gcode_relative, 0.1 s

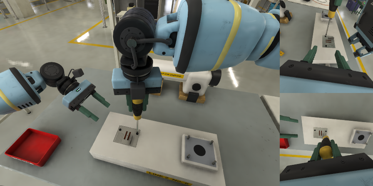R 406 40 230, 0 0 -100, 17 -99 0, 29. L 447 182 137, -28 -80 -53, -95 32 1, 60. Base. Head 6 45. Camera 163 8 527, 71 7 -70, 10 -99 0

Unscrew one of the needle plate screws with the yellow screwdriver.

T1 G91 G1 X0.1 Y0.8 Z0.3 A0.3 B0.1 C-12.7 S0.3
